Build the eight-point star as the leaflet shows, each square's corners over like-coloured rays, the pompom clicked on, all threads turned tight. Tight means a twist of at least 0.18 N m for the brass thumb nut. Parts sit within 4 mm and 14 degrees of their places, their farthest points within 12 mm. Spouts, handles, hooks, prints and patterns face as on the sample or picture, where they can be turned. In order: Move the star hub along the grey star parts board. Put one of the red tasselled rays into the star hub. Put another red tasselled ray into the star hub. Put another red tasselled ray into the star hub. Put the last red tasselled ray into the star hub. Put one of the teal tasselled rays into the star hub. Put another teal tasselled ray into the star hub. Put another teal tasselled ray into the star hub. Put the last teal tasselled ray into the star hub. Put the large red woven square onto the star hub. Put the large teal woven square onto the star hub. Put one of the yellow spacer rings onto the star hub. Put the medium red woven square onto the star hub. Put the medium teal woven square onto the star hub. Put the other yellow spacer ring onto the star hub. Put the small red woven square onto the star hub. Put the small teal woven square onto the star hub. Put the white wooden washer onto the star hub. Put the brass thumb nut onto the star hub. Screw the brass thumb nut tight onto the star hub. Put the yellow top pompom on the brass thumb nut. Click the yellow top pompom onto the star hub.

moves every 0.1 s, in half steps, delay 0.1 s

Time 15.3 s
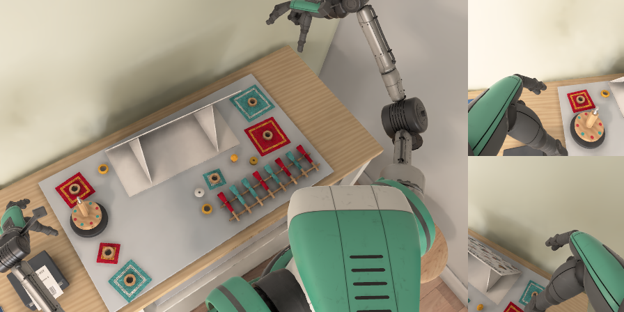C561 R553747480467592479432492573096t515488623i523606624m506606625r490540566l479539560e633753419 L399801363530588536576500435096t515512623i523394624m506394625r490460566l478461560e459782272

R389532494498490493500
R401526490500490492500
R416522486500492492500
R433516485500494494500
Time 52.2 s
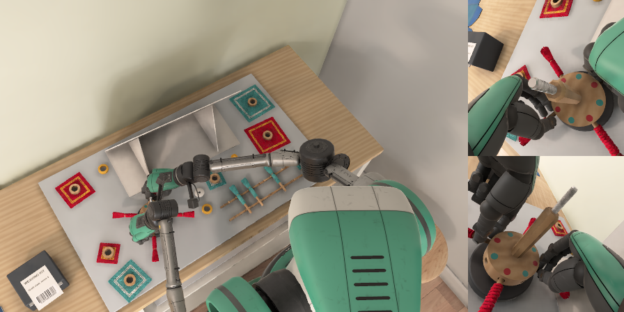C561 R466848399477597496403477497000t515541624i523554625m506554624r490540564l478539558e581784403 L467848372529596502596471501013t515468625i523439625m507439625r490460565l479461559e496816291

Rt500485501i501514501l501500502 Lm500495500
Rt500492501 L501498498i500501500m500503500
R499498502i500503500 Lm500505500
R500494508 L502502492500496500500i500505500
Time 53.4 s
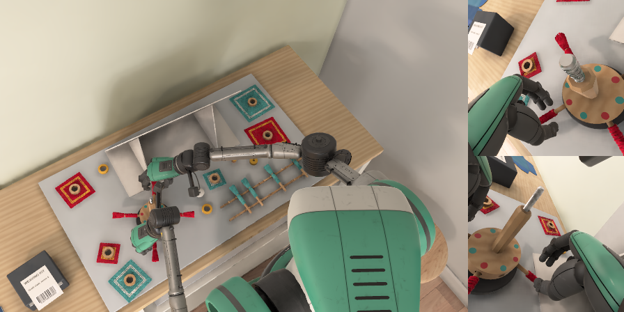C561 R466843406479598499402478495027t515526625i523567625m506567625r490540566l479539560e582781405 L468851366529596505595471514028t515475624i524432625m507432625r490460566l479461560e498817286

hold
R500502500
R499512504496498501500 L501500498502500501500
R498526506491494501500 L499500496504500501500
R498536506489492501500 L500500492506500500500
R498538506491494501500t500504499i500499500m500498500 L501498490510500501500t500498500i500502500m500503500
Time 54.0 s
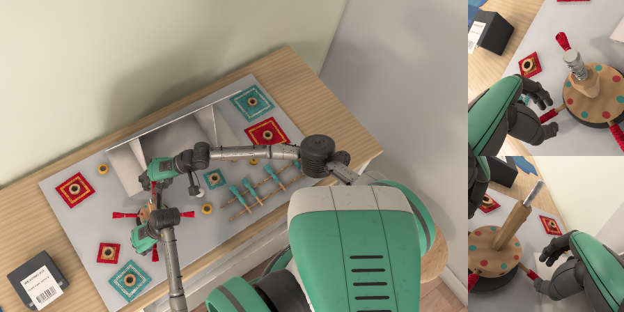C561 R466845406478597495403478494027t515526625i523567625m506567625r490540566l479539560e581782404 L468851366529596506595471514028t515475624i524432625m507432625r490460566l479461560e498817285

R499532502494496500500t500507499i500497500m500495500 L502498492510502501500t500496500i500504500m500505500
R500526500t500506500 L502498494t500496500m500505500
R500514500i500497500m500495500 L501500496502500501500t500496500i500504500m500505500
Rt500503500i500497500m500495500 Lt499496500i500504500m500505500
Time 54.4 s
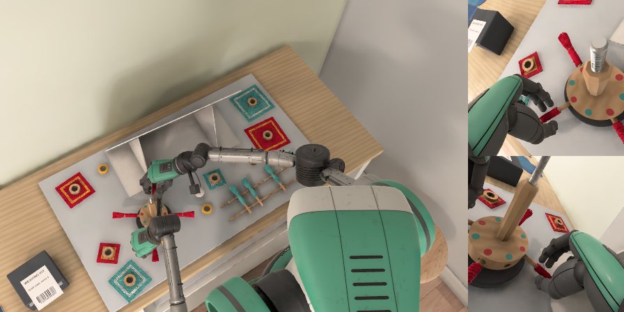C561 R466851407478597490403477492020t515530624i523566625m506564625r490540566l479539560e578786400 L468850364528595511595471511022t516472624i524435625m507435625r490460566l479461560e500818281

Rt500504500i500497500m500495500 L500500500t499496500i500504500m500506500
Rt500505500i500497501m500499500 Lt500496500i500504500m500506500
Rt500504500i500497501m500501500 Lt500496500i500504500m500506500
Rt500499500i500495500 Lt501500500i500504500m500500499
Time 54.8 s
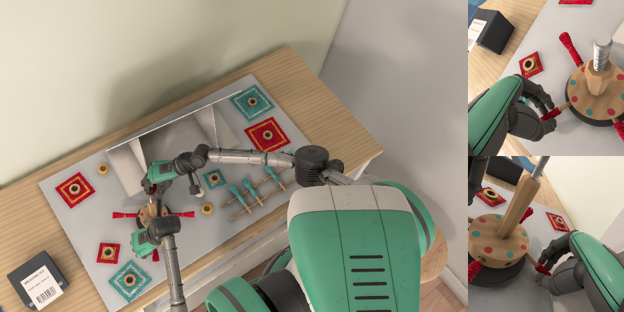C561 R466853407478597490403477492012t515534624i523562625m506559626r490540566l479539560e578787399 L468850364528595511595471511012t515468624i524440625m507441626r490460566l479461560e500818281

Rt500504499i500498499m500497499 Li500505500
R500502500t501511497i499495498m500494498r500500498l500500498 Lt500495498i500501499m499505498
Rt502518494i499493497m500491497r500500497l500500497 Lt501487497i499503499m499508498r500500498l500500498
Rt502518494i499492497m499492497r500500497 Lt501481494i498506497m499510497r500500497l501500497
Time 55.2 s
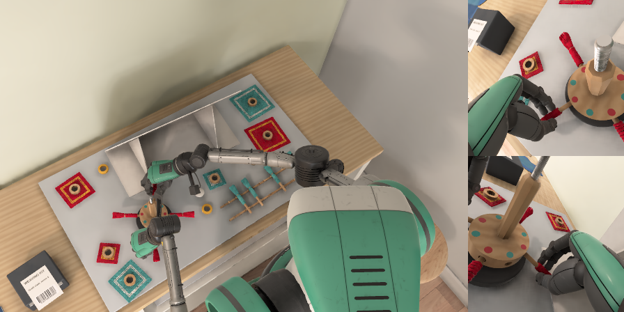C561 R466853407478597491403477492010t515535625i524561626m506559625r490540566l479539560e578787399 L468850364528595511595471511011t515468625i524443626m507442625r490460566l479461560e500818281

Rt501518493i499491497m499492496r500500497l501501497 Lt501485496i499505498m500507497r500500498l501500498
R500498500502502501500r500500497 Lt500496499i500502500m500502499r500500501l500500501
R500496500r500500497l501501498 Lt500502500i501499500m500499499r500500502
R500492500504502501500r500500497l500500498 Lt500503500i500498500m500498499r500500502
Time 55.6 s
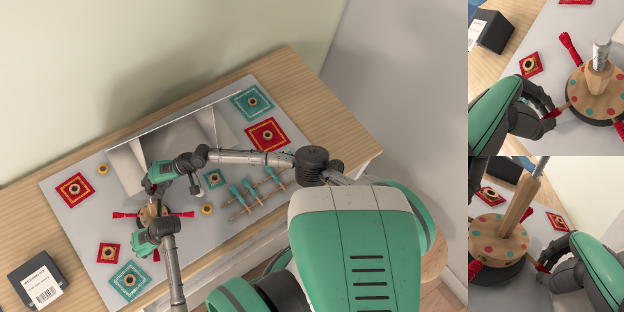C561 R466853407478597491403477492008t515537624i524560625m506559625r490540561l479540555e578787399 L468850364528595511595471511008t515466625i524443625m506444626r490460564l479461558e500818281

R500490500504504501500 Lt500503500i500497500m500498500l500500501
R500490500504504499500t502517494r500501497l500500498 L502502501t500503500i500497500m500497500
R500490500504504499500 L504504501t500495500i500503500m500503500
R500490500506504502500e505484512 L504504499t500493500i500505500m500506500
